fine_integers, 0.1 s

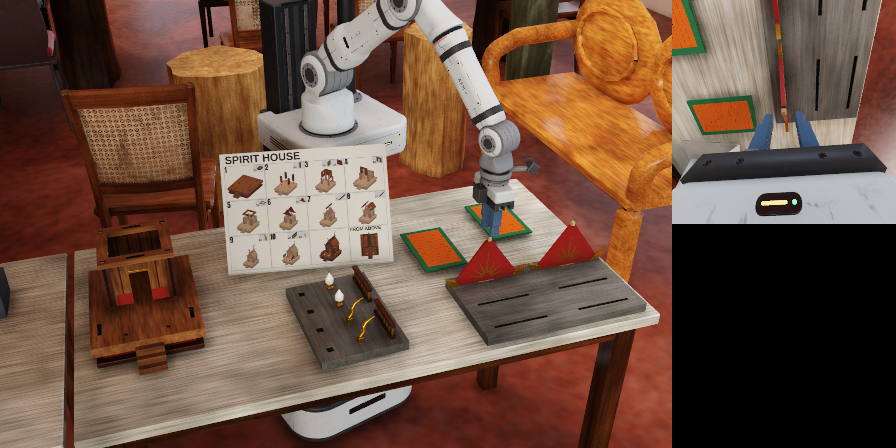R 635 86 173, 0 0 -100, 96 -27 0, 32. Base. Camera 1730 -994 1105, -73 44 -52, 53 85 -2
63502,8569,17309,24970,19029,-29,3205,0,0,0

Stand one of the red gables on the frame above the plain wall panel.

63457,8653,15084,24957,19023,103,3205,-4,0,1
